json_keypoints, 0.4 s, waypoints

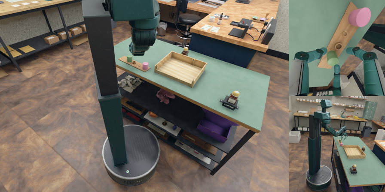R 186 510 101, -22 -17 -96, -80 -54 28, 60, tips 0 -38 152, 33 19 153, -33 19 153. Base. Camera -137 -664 764, 24 67 -70, 95 -30 4
{"arm": {"points": [212.0, 531.2, 216.1, 217.8, 531.8, 89.8, 154.0, 488.9, 112.0], "thumb": [0.0, -38.3, 152.2], "index": [33.0, 19.1, 152.7], "middle": [-33.4, 19.3, 152.5]}, "base": [0.0, 0.0, 0.000]}

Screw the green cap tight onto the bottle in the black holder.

{"arm": {"points": [164.5, 562.3, 211.4, 167.6, 564.5, 84.9, 108.2, 515.5, 108.1], "thumb": [0.0, -38.7, 152.0], "index": [33.3, 19.3, 152.8], "middle": [-32.7, 19.6, 152.8]}, "base": [0.1, 0.0, 0.000]}
